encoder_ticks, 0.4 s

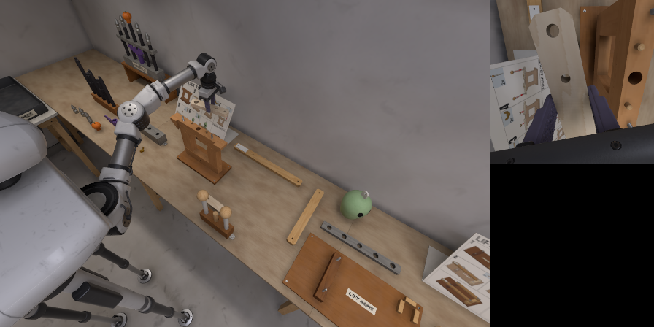R joints -41 110 93 51 72 100 65, 870 165 345, 0 -1 -100, -97 -25 1, 39. Torso joints 675. Base. Camera 259 -490 1050, 50 35 -79, 62 -79 5
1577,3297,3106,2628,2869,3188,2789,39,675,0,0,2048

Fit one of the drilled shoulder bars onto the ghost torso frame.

1577,3297,3106,2628,2869,3189,2789,0,675,-6,48,2047
